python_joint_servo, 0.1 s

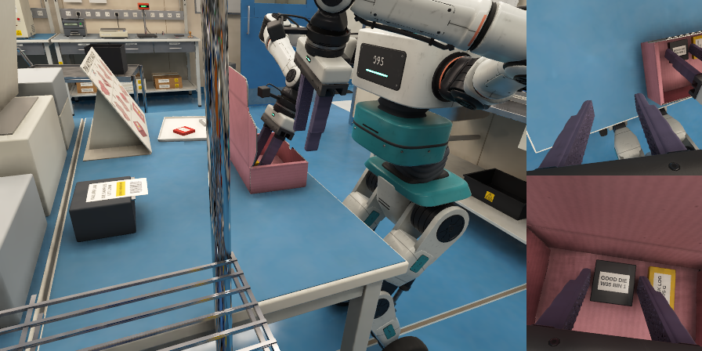R joints 104 10 -110 103 -108 72 -82, 493 9 22, 45 0 -89, 1 -100 0, 64. L joints 122 54 -104 91 -59 93 -143, 465 252 202, -1 -26 -97, -3 -96 26, 56. Torso joints 307. Base. Camera 746 837 431, -28 -85 -45, -95 30 3
right.servo_j([1.816, 0.170, -1.915, 1.795, -1.885, 1.257, -1.438])
right.gripper.move(0.064)
left.servo_j([2.124, 0.936, -1.807, 1.582, -1.027, 1.627, -2.498])
left.gripper.move(0.056)
torso.move(0.307)
base.move(0.000, 0.000, 0.000)

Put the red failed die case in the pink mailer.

right.servo_j([1.894, 0.194, -1.846, 1.821, -1.793, 1.314, -1.476])
left.servo_j([2.124, 0.936, -1.806, 1.583, -1.027, 1.626, -2.497])
